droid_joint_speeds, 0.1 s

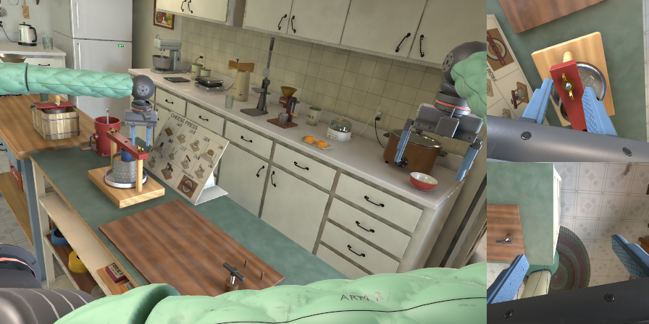R joints 140 63 -123 87 110 -103 21, 740 -573 514, 0 0 -100, 0 -100 0, 110. L joints 101 52 -98 94 96 -90 -95, 836 339 252, 0 0 -100, -69 72 0, 40. Torso joints 705. Base. Camera -30 -499 749, 83 39 -41, 48 -87 15

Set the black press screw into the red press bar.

[0.00, 0.00, 0.00, 0.00, 0.00, 0.00, 0.00, 0.00, 0.02, -0.10, 0.07, 0.14, 0.03, -0.06, 0.33, 0.63, 0.000, 0.000, 0.000, 0.00]
